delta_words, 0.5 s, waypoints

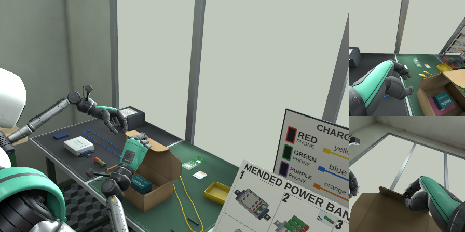R -85 552 1016, 35 19 92, 15 -98 15, 0, tips 14 41 123, 21 53 125, 4 54 125, -10 43 56, -22 42 51. L -190 599 1196, 54 64 -54, -70 0 -71, 25, tips 15 -27 125, 24 -67 125, 6 -67 126, -10 -40 66, -21 -39 60. Base. Camera 751, 2 40 92, 100 -5 0

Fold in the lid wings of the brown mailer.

R right 1 down 33 away 1 tipaway 0 open 2t501498499i499505501m500503500r500500500l501499500 L right 1 down 1 away 1t500500500i500500500m500501500r500500500l500500499 B500500500
